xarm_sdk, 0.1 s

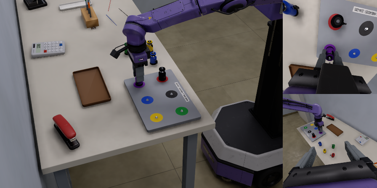R 509 -160 310, 58 59 -55, 79 -59 19, 94. L 676 168 55, 0 0 -100, 0 100 0, 27. Camera 982 1301 946, -20 -74 -64, -95 30 -5
right.set_servo_cartesian([509.5, -160.0, 309.9, 160.7, -54.0, 69.0])
right.set_gripper_position(850)
left.set_servo_cartesian([676.2, 167.6, 55.3, -179.9, 0.0, -180.0])
left.set_gripper_position(244)

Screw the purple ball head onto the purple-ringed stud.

right.set_servo_cartesian([509.5, -160.1, 309.8, 160.7, -54.0, 69.0])
left.set_servo_cartesian([676.4, 167.5, 56.2, -179.9, 0.0, -171.5])
left.set_gripper_position(343)
